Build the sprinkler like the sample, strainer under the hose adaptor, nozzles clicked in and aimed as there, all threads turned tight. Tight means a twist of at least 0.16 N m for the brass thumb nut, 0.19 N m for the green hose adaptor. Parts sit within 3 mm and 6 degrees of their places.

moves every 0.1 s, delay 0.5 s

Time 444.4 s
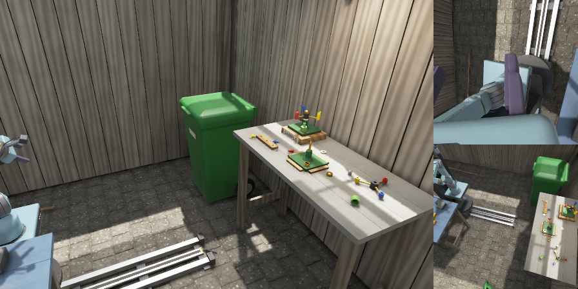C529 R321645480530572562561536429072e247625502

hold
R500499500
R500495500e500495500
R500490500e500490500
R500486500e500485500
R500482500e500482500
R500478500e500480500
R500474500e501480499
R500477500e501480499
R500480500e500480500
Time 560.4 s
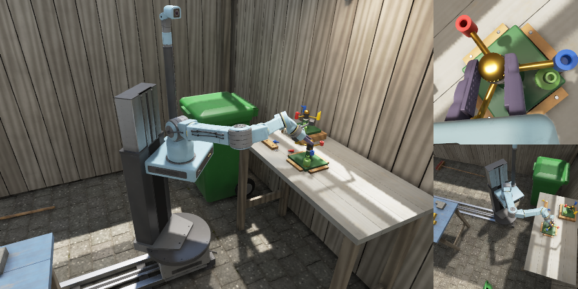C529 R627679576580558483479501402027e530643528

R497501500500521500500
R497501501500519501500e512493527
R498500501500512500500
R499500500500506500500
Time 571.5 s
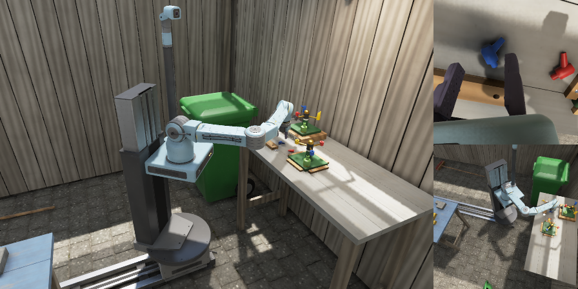C529 R606699630515598516579498438049e549662559

R499509501499503500497
R498518501499505500500
R498519502500504499496
R499515501e499513498
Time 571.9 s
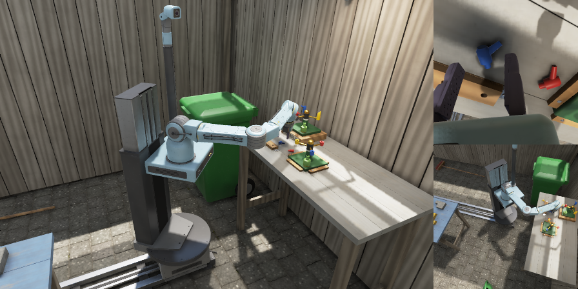C529 R608700631508598516587501450049e550663563

R500512501500501500500e500511501
R501511501e500510502
R500507501e500505501
R500502500
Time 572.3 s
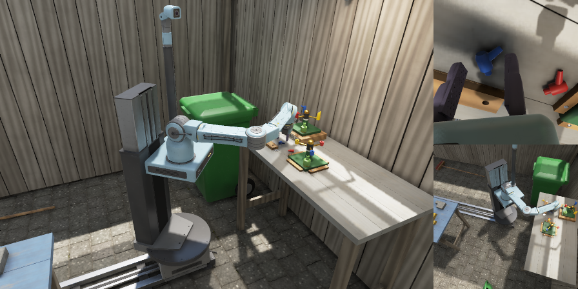C529 R607706631510598515584500446045e550666562

hold
hold
R499500501500500500495
R498501501500500500460
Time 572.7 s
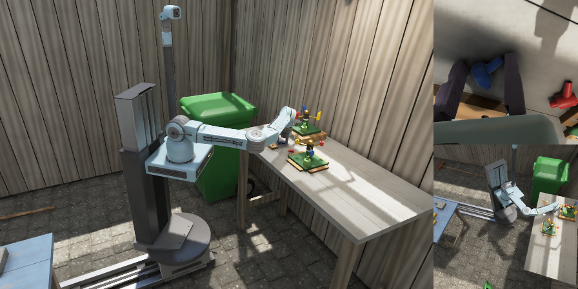C529 R607710632510598515583500445045e550670563

R499501501500500500460
R500500500500500500465
hold
hold
hold
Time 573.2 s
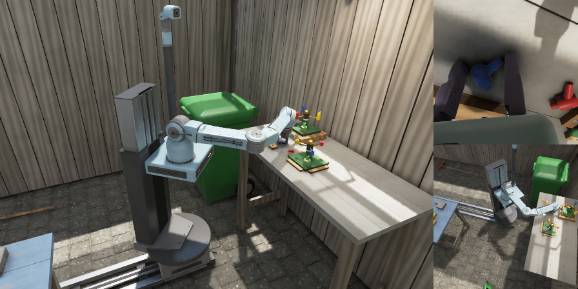C529 R607710632510598515583500445038e550670563

R501489499499502498500
R501477497499504496500
R502471493498508492500e497480490
R504473490497511489500e495481487
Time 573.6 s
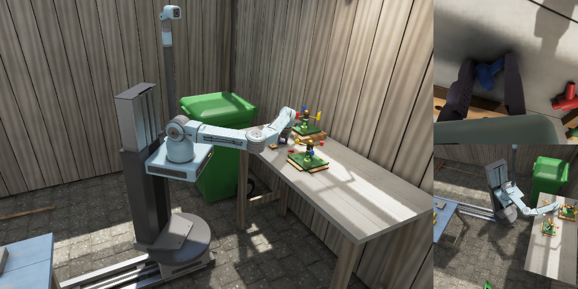C529 R607710632510598515583500445034e550670563

R505473487497513487500e495479487
R505473484498513486500e493478484
R506475481499513486500e493482484
R506477480499512486500e491484482
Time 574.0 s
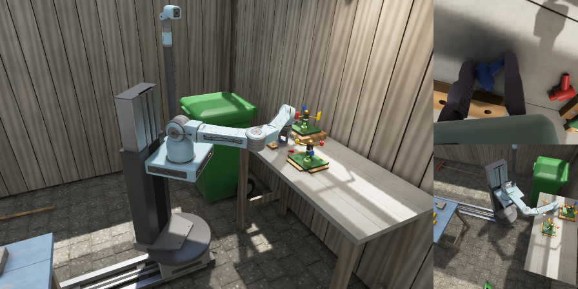C529 R607704631515598513581496441033e549663561

R505479479499512485500e491487482
R505480477500512485500
R506481475500512485500
R506483474501511485500
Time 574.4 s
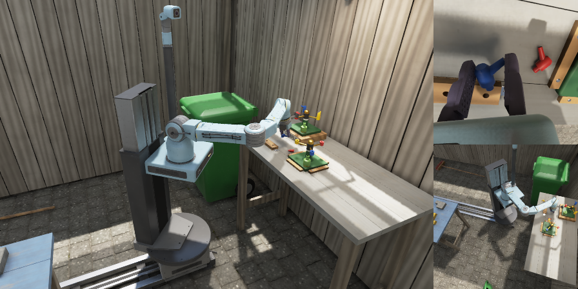C529 R609692625536593504566478428033e547655554

R506484474502511485500e489498480
R506485474502510484500e490501482
R506486473502510484500e490504482
R506487472502510484500e490506482
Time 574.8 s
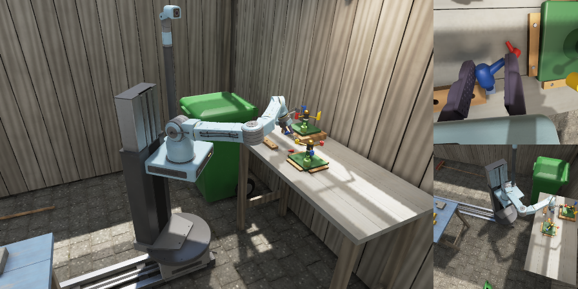C529 R612683615555583496545466417033e543649546

R506489471503509484500e490509482
R506490471503509483500e489511481
R506490471504508483500e489514482
R506492471504508483500e488517481
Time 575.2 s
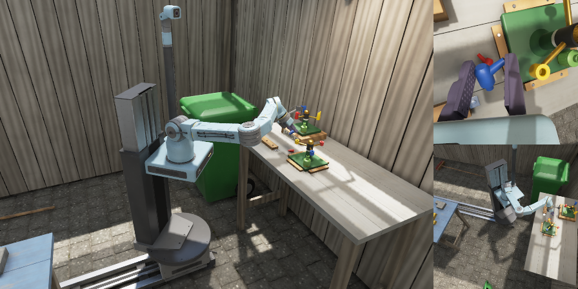C529 R614676604572568487522460411033e538649538

R505493471504507483500e488519482
R505494471504506483500e488522483
R505495470504506482500
R505497470504506482500
